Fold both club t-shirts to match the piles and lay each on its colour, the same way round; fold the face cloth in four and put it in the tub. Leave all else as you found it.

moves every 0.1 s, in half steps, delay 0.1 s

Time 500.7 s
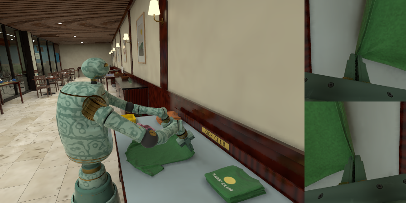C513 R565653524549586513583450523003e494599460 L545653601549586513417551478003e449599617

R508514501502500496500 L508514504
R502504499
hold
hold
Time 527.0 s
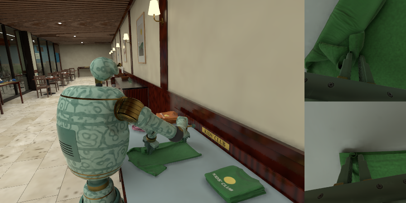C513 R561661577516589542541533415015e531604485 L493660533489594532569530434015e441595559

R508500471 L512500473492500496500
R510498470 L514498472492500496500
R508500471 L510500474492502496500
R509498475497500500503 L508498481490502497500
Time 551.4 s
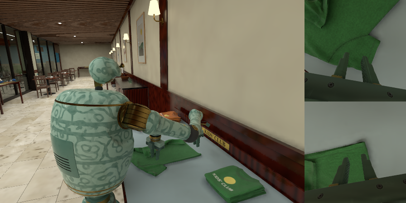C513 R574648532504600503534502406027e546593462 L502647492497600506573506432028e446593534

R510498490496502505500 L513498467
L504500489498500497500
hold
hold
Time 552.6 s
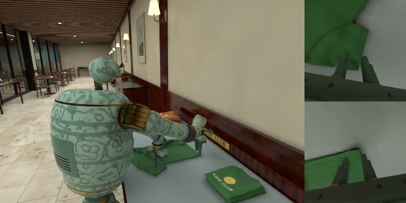C513 R576659529500600500532500405027e544595465 L506658483500600500571500430028e447599525

R500514500 L499514498
hold
R499500498500498500500
hold
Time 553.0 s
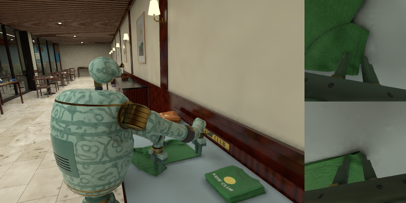C513 R576663529500600500533500405027e542596466 L506662483500600499570499429028e446601524

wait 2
L500500500
R500500500 L500502500
R500504500 L499504498
R498506501 L499506498
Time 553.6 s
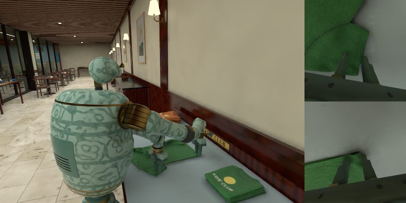C513 R576663529500600500533500406027e542596466 L506662483500600499570499429028e446601524

R497506500 L499506498
R499504498 L500504500
R500504500 L500504500
R500506500 L500506500
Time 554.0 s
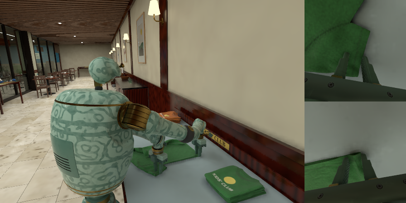C513 R576664529500600500533500406027e542596466 L506663482500600499570499429028e446602524

hold
hold
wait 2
R499506498499500498494 L498504501500500500493
R498506501
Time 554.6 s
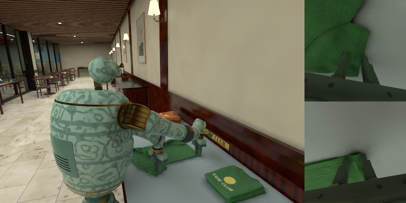C513 R576664529500600500533500406027e542596467 L506663482500600499570499429028e446602524

R498506501500500500496 L497504502501500502490
R497506502 L495506504
R497506502498502501494 L496504505500500500493
R498504504 L495504506
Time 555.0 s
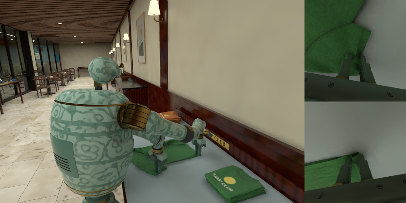C513 R576664529500600501533501406018e542596467 L506663483500600500570500429018e446602524

R498506504499500498497 L495506506500500500497
R498506504
R497504502500500500497 L496504505501500502497
R496506505 L495506506
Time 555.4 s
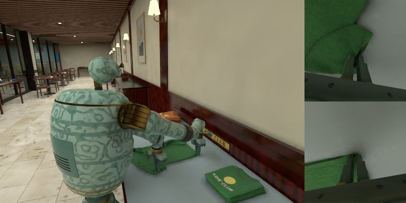C513 R576664530501600500533500406009e541596468 L505663483501600500570499429008e445602525

R496506505 L495506506
R496506505 L495506506
L495506506
hold
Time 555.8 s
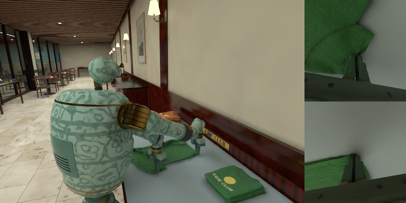C513 R575664531501600500533500406003e541595469 L504663484500600500570500429004e445602526

L498504504
hold
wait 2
R497500500499500498500 L500496503499502498500
R497496500498500497500 L498486504497504500500
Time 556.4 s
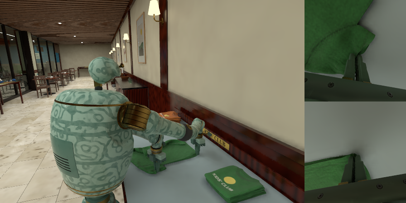C513 R575664531501600500533500406003e540595469 L504663484500600500570500429004e444602526

R498492501498500497500 L498476504496506498500
R498488501498500494500 L498470504496508498500
R497486502498500494500 L496464505496508498500
R498486501497500492500 L498462507494510499500
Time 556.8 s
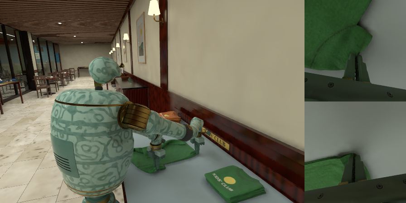C513 R575663532504600498533497406003e541595469 L504658485502600497566496425004e444601529

R498484504498502491500 L496460511493512498500
R498484504497502490500 L494458515493512498500
R496484505495500491500 L492458519495512496500
R496484508495500491500 L491460525492514496500
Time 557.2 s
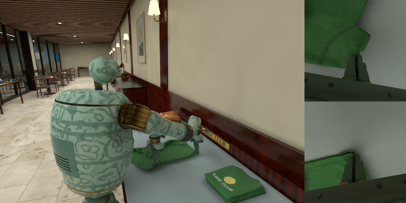C513 R575660533511599496532493405003e541595468 L503649488503600492560492420004e443598535

R496486511497500490500 L489462529492514496500
R494486512497500490500 L489462531492514496500
R494486515497502490500 L488464534494514495500
R495488514497502490500 L487470535494514495500
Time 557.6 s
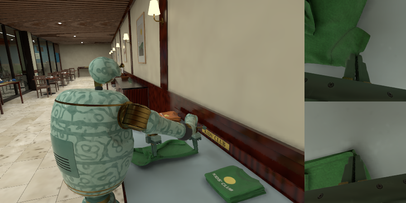C513 R574657535518598494531488406003e540595470 L501641494505599486551485415004e439595543

R494490512496502488500 L485476537495514496500
R494492512497500490500 L485480537493514498500
R495494514498500491500 L487482535495512496500e471506522
R496494511498502491500 L487486535495512496500
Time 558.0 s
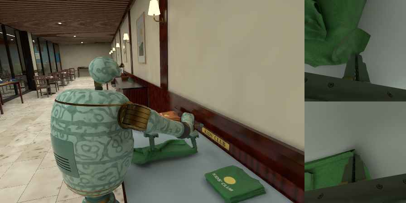C513 R573655538525596491529484406003e538594473 L498636502507598481541480411004e433594550

R494494512498502491500 L487490533495510496500
R496496511497500492500 L489492529495510496500
R497498510498500494500 L490496526498508497500
R496498508499502496500 L492496519498506497500
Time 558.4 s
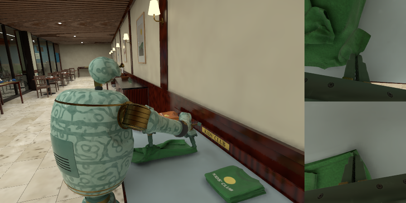C513 R572654541530595489528481406003e536593477 L496634509508597477534475409004e428595554

L496498511
hold
hold
hold
hold
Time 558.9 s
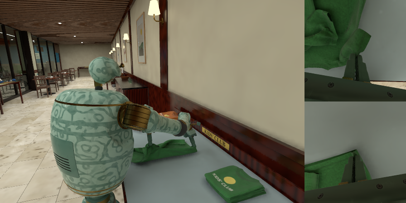C513 R572654541532594489526480406003e535592478 L495634511509597476532474409003e425595555

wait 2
R500500497 L499500496 B501501500
R501500494 L501500494 B501502500
R501498492 L501500492 B502503499
R501498489 L501498489 B503505499
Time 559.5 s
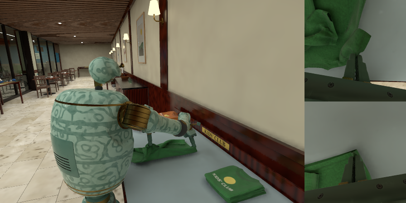C513 R572654541532594489526480406003e535593478 L495634511509597476532474409003e425595555

R502500486 L503498485 B505506499
R502500486 L503500485 B506507499
R505500484500498500500 L504500482 B506508499
R507500480 L506498478 B507510499
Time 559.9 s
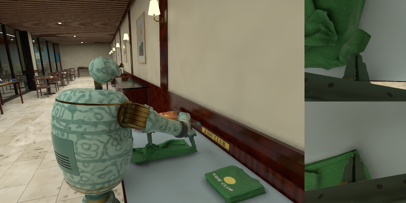C513 R572654541532594489526480406003e536594477 L495634511509597476532474409003e427595557

R504498476 L506498475 B508511499
R506498475 L507500477 B508511499
R506500475 L508500474 B508512498
R506500472 L507498470 B509513498
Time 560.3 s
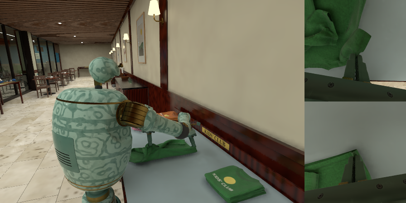C513 R572654541532594489527480406003e538596477 L495634511508597476532474409003e428595560

R508498471 L507498470 B510513498
R508498474 L506500472500498500500 B510513499
R508500471 L510500470 B510514498
R507500470 L510498470 B510514498
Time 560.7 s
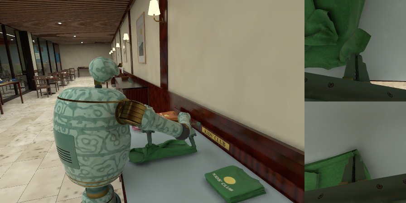C513 R572654541532594489526480406003e538597477 L494634511508597476532475409003e430595563

R505498471500498500500 L507498470e514506479 B510514498
R506500472 L508500471 B510513499
R508500474 L508500471 B510513498
R508498474 L508498471 B509513498
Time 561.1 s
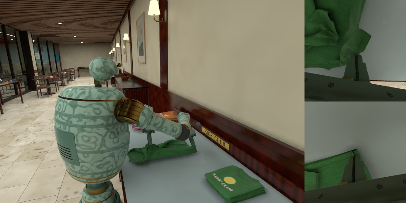C513 R571654541532594489527480406003e539598476 L494634511508597476531475408003e431596566

R506498475 L508498474499498498500 B508512498
R504498476 L506498475 B508511499
R506500478 L504500476 B508510499
R505500481 L505500481 B507509499
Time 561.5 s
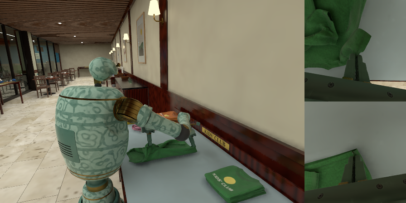C513 R571654541532594489526480405003e538598476 L494634511509597476532474409003e433595568

R504500482 L505498481 B506508499
R502498483 L504498482 B505507499
R503498488500498500500 L502500486 B504506499
R503498490 L503500490 B504505499
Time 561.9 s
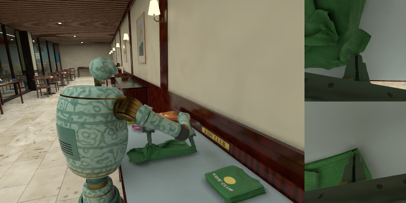C513 R571654541532594489526480405003e538599477 L494634511509597476531474409003e434595570

R502500493 L502498493 B503503500
L499498496
R500498497
hold
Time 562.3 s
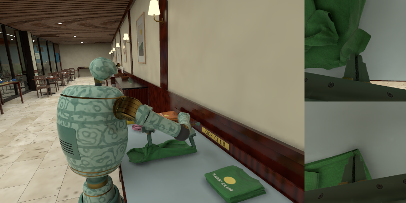C513 R571654542532594489527480406003e538599477 L494634512509597475531474409003e434595571

hold
hold
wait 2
L498498501502504499500
R498498501 L498498504503508500500
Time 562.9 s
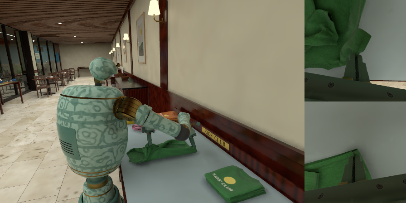C513 R571654541532594489527480406003e538598477 L494634512509597475531474409003e434595571

R500498503499500498500 L498500504504510499500
R498498504 L496500505504510499500
R498498504497500500500 L496500508504514499500
R498498504 L496500511504516499500
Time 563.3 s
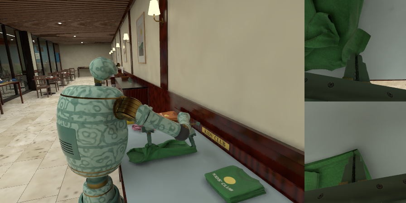C513 R571654542532594489526480406003e538598477 L494634513508597477525476406003e434594571

R498498504499500498500 L497500512506516498500
R498498504499500498500 L495500514506516498500
R498498507497500500500 L494500515506518498500
R498498507497502500500 L493500518507518500500
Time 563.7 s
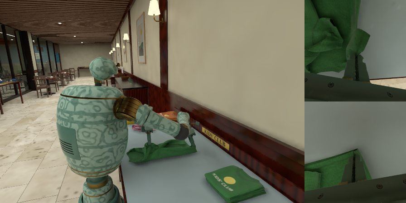C513 R571654543533594487526478406003e538598479 L493634515506598480514480403003e434594572

R496498508 L493500520507520500500
R496498508498500497500 L493500520507520500500
R498498507 L493502520506520498500
R498500507496500498500 L491502522506518498500
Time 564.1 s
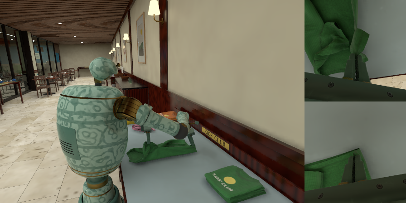C513 R571654545533593485526476406003e537598482 L492634519505599484499484401003e434592573

R496500508 L491506522503518498500
R495500509497502500500 L491510522500518497500e482518509
R496502508496502498500 L491514525499518496500
R496504508 L491516525499516496500
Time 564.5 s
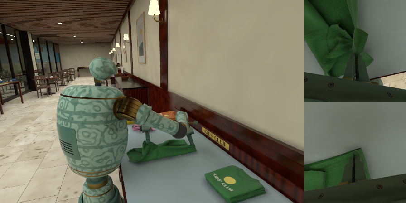C513 R570654546534593483525474407003e536598485 L490636524505599486486487402003e431594576

R496504508496500498500 L490518523499514498500
R498502507 L490516520499512498500
R498502507 L491514517499510498500
R498502504499502498500 L493512513499508498500
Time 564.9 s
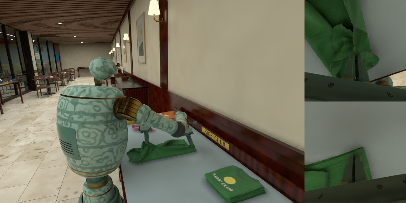C513 R569655548535592480524471407003e534598488 L489639529505599484475486404003e426598578

L496506508499506498500
L500502503
hold
hold
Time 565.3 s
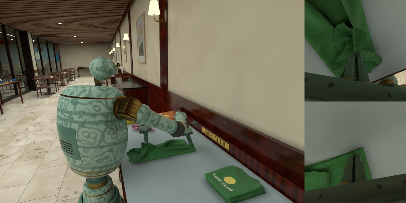C513 R569655549535591480523470407003e534598490 L488641531506598483471486405003e424600579

hold
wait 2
R498500501 L497504502499500498500
R498502504497500500500 L496510505495498496500
R496504505 L495516509490498497500
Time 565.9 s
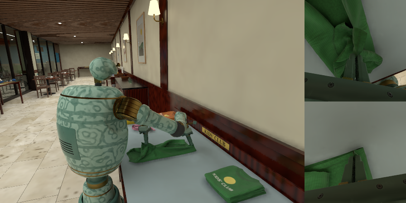C513 R569656549535591480523470407003e534598490 L488642531506598483471485406003e424600579

R496504505496500498500 L494520512490498497500
R498504504496502498500 L496522511488498497500
R498506504496502498500 L495522509486498495500
R496506505496500498500 L495522509486496495500e466532496
